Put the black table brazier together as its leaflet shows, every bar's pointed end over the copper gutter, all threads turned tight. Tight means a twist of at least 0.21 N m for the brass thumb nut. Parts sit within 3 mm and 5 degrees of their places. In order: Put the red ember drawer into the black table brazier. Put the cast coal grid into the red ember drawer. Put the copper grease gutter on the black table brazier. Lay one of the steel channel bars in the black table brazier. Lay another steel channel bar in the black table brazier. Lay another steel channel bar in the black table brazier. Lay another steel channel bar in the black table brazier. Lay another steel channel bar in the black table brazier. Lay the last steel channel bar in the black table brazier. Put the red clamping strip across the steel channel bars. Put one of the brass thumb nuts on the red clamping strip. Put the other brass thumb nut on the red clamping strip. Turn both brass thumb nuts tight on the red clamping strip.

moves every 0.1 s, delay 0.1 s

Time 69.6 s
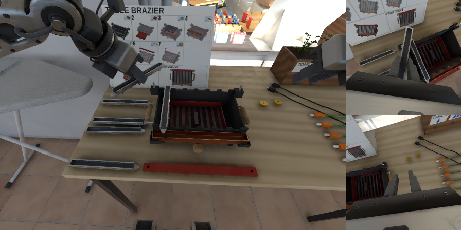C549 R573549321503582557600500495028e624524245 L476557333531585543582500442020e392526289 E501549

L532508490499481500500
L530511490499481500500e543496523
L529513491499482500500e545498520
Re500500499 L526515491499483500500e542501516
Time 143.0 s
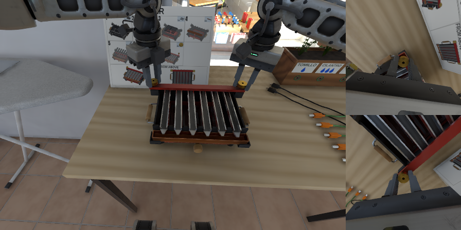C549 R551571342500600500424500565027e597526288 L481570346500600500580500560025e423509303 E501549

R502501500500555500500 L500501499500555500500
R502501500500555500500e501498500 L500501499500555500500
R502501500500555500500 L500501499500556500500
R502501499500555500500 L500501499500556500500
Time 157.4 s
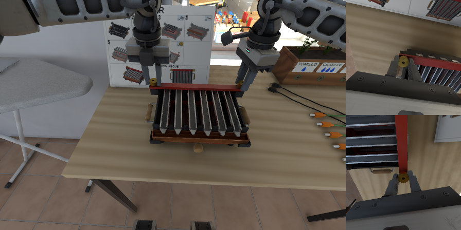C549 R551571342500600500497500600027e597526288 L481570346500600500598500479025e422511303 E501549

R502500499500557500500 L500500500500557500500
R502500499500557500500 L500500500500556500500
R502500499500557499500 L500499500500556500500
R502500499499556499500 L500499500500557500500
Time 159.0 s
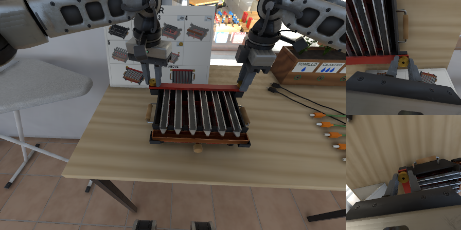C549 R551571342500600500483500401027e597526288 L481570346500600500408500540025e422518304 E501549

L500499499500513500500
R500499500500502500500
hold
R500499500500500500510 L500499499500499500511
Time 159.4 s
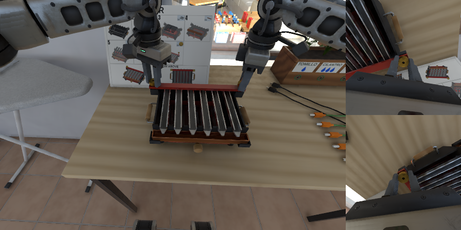C549 R551571342500600500463500407027e597526288 L481570346500600500419500558025e422518304 E501549

R500499500500500500509
hold
hold
R500500500500496500500 L500500501500497500500
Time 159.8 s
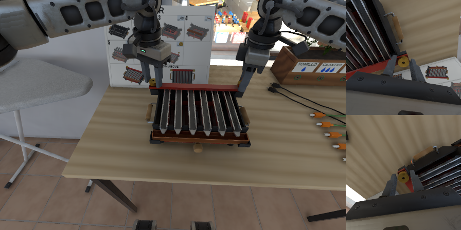C549 R551571342500600500463500407036e597526288 L481570346500600500418500557036e422518304 E501549

R500500500500478500500 L500500500500479500500
R500500500500459500500 L500500500500459500500e501495500
R500500500500450500500 L500500500500449500500
R500500499500448500500 L500500500500448500500
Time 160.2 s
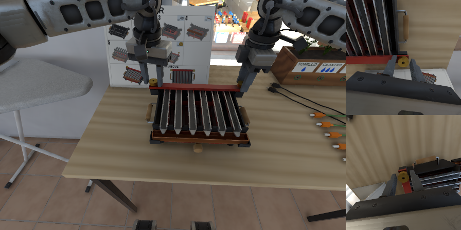C549 R551571342500600500503500400036e597526288 L481570346500600500402500521036e422517304 E501549

R500501499500447500500 L500501500500448500500
R500500500500447500500 L500500500500447500500
R500500500500448500500 L500500500500447500500
R500500500499448500500 L500500500500448500500
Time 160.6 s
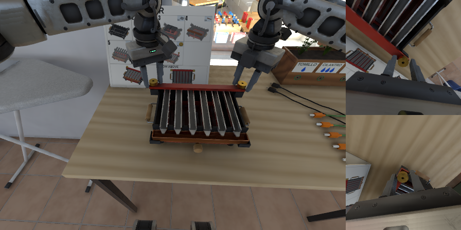C549 R551571342500600500572500431036e597527288 L481570346500600500416500446036e422516304 E501549

R500500500499448500500 L500500500500448500500e500494499
R500500500500447500500 L500500500500447500500
R500500500500447500500 L500499500500447500500
R500500500500448500500 L500500500500448500500
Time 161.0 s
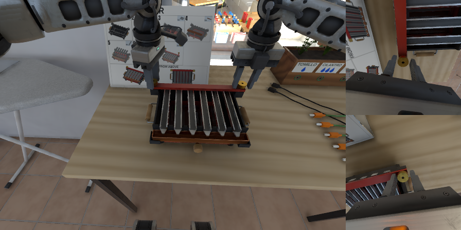C549 R551571342500600500600500502036e597527288 L481570346500600499478499402036e422515304 E501549

R500500500500448501500 L500500500500448500500
R500500500500447501500 L500500500500447500500
R500500500500447500500 L500500500500447500500
R500500500500448500500e500497501 L500500500500448500500
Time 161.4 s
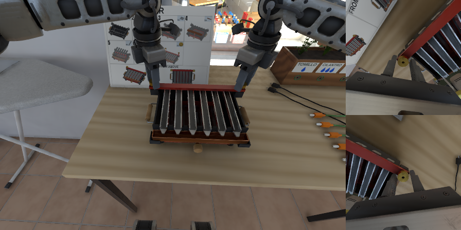C549 R551571342500600500570500571036e597527288 L481570346500600500553500415036e422514304 E501549

R500500500500448500500 L500500500500448500500
R500500500500448500500 L500500500500448501500
R500500500500447500500 L500500500500447501500e503492499
R500500500500447500500 L500500500500447500500
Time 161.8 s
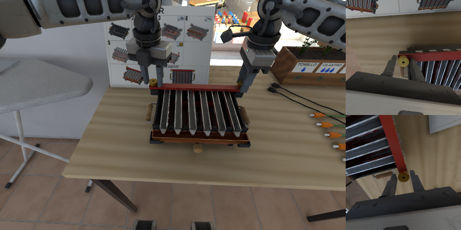C549 R551571342500600500500500600036e597526288 L481570346500600500597500476036e422512304 E501549

R500499500500448500500 L500499500500448500500
R500500500500448500500 L500500500500448500500
R500500501500448500500 L500500500500447500500
R500500500500447500500 L500500500500447500500
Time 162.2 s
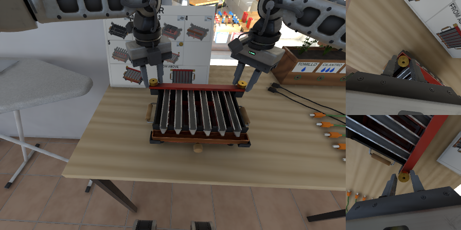C549 R551571342500600500430500571036e597526288 L481570346500600500586500552036e423509303 E501549

R500500500500447500500 L500500500500448500500
R500500500500448500500 L500500500500448500500
R500500500500448500500 L500500500500448500500
R500500500499451500500e500496500 L500500500500451500500e504491499
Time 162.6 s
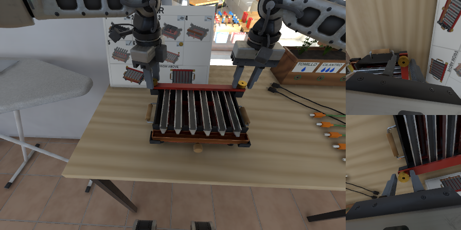C549 R551571342500600500400500502036e597526288 L481570346500600500525500597036e423507303 E501549

R500500500499469500500 L501500500500469500500
R500500500500489500500
L500500500499498500500
R500500500500500500464 L499500500500500500464
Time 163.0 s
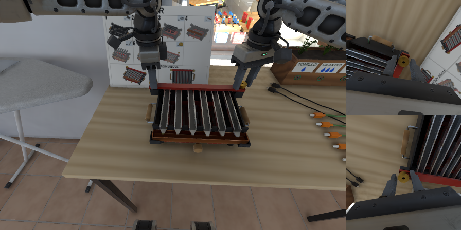C549 R551571342500600500406500465036e597525288 L481570346500600500488500599036e424505302 E501549

hold
hold
hold
R500500500500504500500 L500500500500504500500
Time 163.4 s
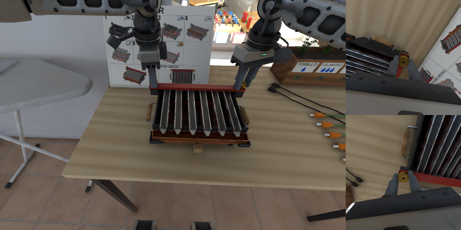C549 R551571342500600499406500465027e597525288 L481570346500600500488500599025e424505302 E501549

R500500500500523500500 L500500500500523500500
R500500500500544500500 L500500500500544500500
R501500500500555500500 L500500500500555500500
R501500500500557499500 L500500500500557500500
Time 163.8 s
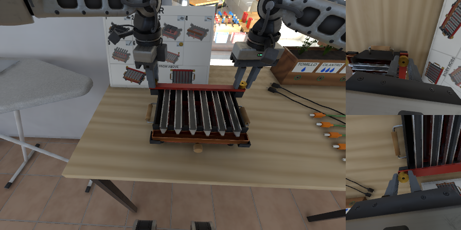C549 R551571342500600499400500507027e597526288 L481570346500600500531500595025e424506303 E501549

R501500500500557499500 L500500500500556500500
R501500500500556499500 L499500500500556500500
R501500500500556499500 L500500500500557500500
R501499500500557499500 L500500500500557500500
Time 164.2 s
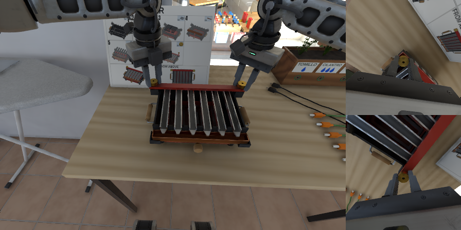C549 R550571342500600500439500579027e597526288 L481570346500600500591500541025e423509303 E501549

R502499500500557499500 L500500500500556500500
R502499500500557499500 L500500500500556500500
R502499499500557499500e501497500 L500500500500557500500
R502499499500557500500 L500500500500557500500
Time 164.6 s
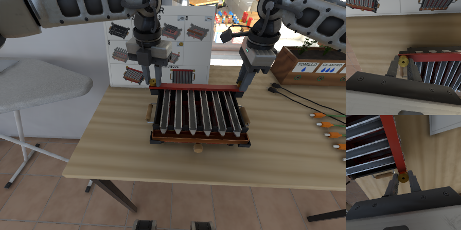C549 R551571342500600500518500598027e597527288 L481570346500600500591500460025e422512303 E501549

R502499499500556500500 L500500500500556500500
R502499499499556499500 L500500500500556500500
R501499499499557499500 L501500500500557500500e501500500
R501499499499557500500 L501500500500557499500
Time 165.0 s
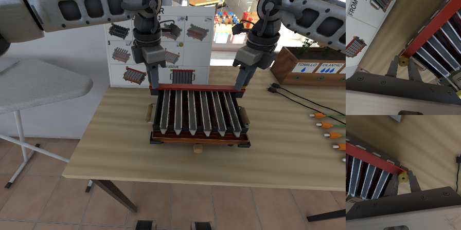C549 R551571342500600500585500553027e597527288 L481571346500600500531500405025e422514304 E501549

R501499498500556500500 L501500500500557499500
R501499498500556500500e502497500 L501500500500557500500
R501499498499557500500 L501500499500556500500
R501499498499557500500 L501500499500556500500
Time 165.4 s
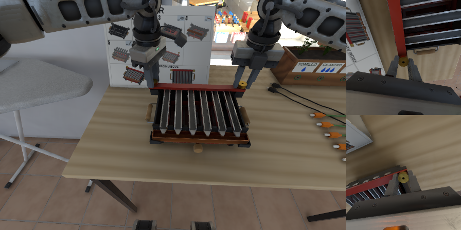C549 R551571342500600500596500472027e597526288 L481570346500600500450500413025e422515304 E501549

R500499498500557500500 L501500499500557500500
R500499499500556500500 L501500499500557500500
R500499499500556500500 L501500499500557500500
R500499499500557500500 L500500499500557500500
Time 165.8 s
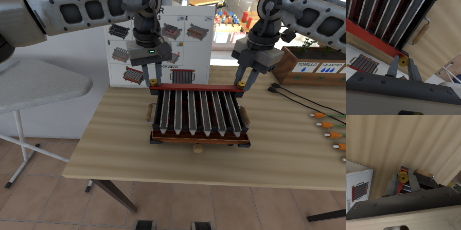C549 R551571342500600500544500410027e597527288 L481570346500600500402500479025e422517304 E501549

R500499499500557500500 L500500499500557500500
R500499499500553500500 L500500499500553500500
R500499499500533500500e501497500 L500499499500533500500
R500499500500512500500 L500499499500512500500
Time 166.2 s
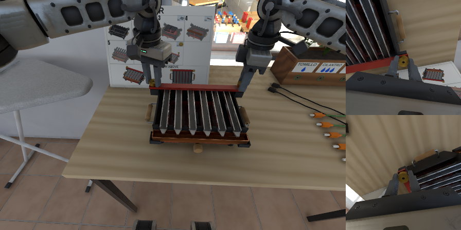C549 R551571342500600500468500405027e597527288 L481570346500600500416500554025e422518304 E501549

hold
hold
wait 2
R500499500500500500510 L500499499500500500511
hold
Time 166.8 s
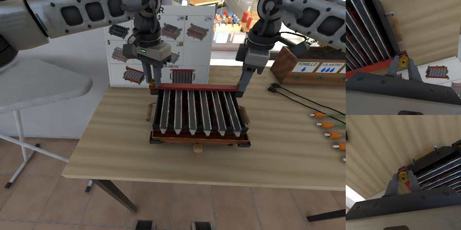C549 R551571342500600500464500407027e597526288 L481570346500600500418500557025e422518304 E501549

hold
hold
R500500500500488500500 L500500500500487500500
R500500499500468500500 L500500500500465500500e501495500
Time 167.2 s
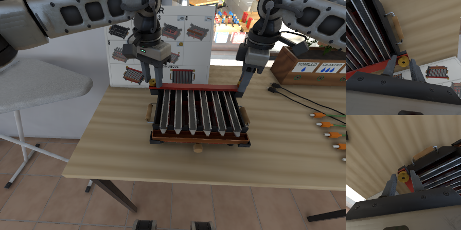C549 R551571342500600500463500407037e597526288 L481570346500600500418500558036e422518304 E501549

R500500499500453500500 L500500500500449500500
R500500500500448500500 L500500500500444500500
R500500500500448500500 L500501500500444500500
R500500500500448500500 L500500500500444500500
